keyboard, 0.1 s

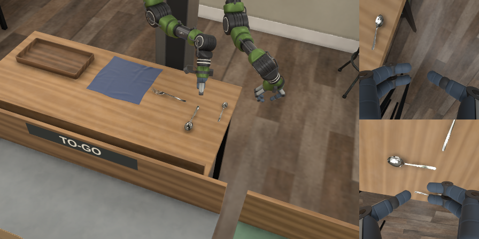R 146 1184 1285, 0 100 0, 7 0 100, 26, tips 0 -22 129, 12 21 131, -12 21 131. L 445 1182 1242, -4 99 14, 100 4 0, 26, tips 0 22 130, 12 -21 131, -12 -21 131. Base. Camera 1347, 3 73 68, 100 -4 0

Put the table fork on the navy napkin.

R> f9 L> f9
